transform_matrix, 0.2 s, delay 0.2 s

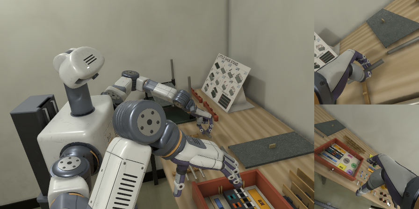R 411 -325 1184, 5 3 -100, 95 29 6, 96, tips 15 -12 123, 21 106 124, 4 106 125, -13 107 122, -28 104 102. L 488 403 859, 3 -9 -100, -95 -30 0, 11, tips 15 -33 124, 24 -59 125, 6 -59 125, -10 -40 59, -21 -40 53. Base. Camera 379 -746 1572, -10 90 -42, 99 5 -11
right matrix: -0.294 0.954 0.054 0.411 0.956 0.292 0.033 -0.325 0.015 0.061 -0.998 1.184; gripper: 0.096; thumb: 0.015 -0.012 0.123; index: 0.021 0.106 0.124; middle: 0.004 0.106 0.125; ring: -0.013 0.107 0.122; little: -0.028 0.104 0.102
left matrix: 0.297 -0.954 0.028 0.488 -0.950 -0.298 -0.091 0.403 0.095 0.001 -0.995 0.859; gripper: 0.011; thumb: 0.015 -0.033 0.124; index: 0.024 -0.059 0.125; middle: 0.006 -0.059 0.125; ring: -0.010 -0.040 0.059; little: -0.021 -0.040 0.053
base: 0.000 0.000 0.000

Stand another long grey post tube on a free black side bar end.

right matrix: -0.293 0.954 0.054 0.411 0.956 0.292 0.032 -0.325 0.015 0.062 -0.998 1.184
left matrix: 0.356 -0.922 0.149 0.438 -0.839 -0.386 -0.384 0.434 0.411 0.012 -0.911 0.954; gripper: 0.000; thumb: 0.017 -0.050 0.118; index: 0.023 -0.050 0.122; middle: 0.005 -0.051 0.122; ring: -0.010 -0.041 0.057; little: -0.021 -0.041 0.052
